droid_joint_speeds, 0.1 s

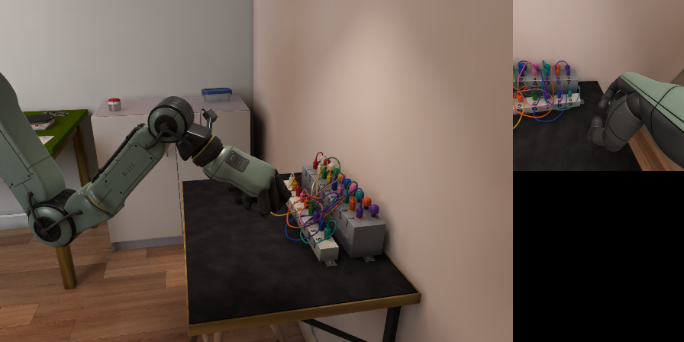R joints 23 18 119 6 -92 26, 640 -176 151, 28 25 -93, 77 -64 6, 10, tips 23 36 129, 23 77 131, 8 53 89, -14 48 79. Torso joints 538. Base. Camera 443 -872 529, 24 90 -38, 97 -25 0

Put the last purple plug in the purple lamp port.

[-0.14, 0.29, -0.25, 0.05, -0.32, -0.54, 0.91, 0.000, 0.000, 0.000, 0.000, 0.000, 0.000, 0.000, 0.000, 0.000, 0.000, 0.000, 0.000, 0.000, 0.000, 0.000, 0.00]
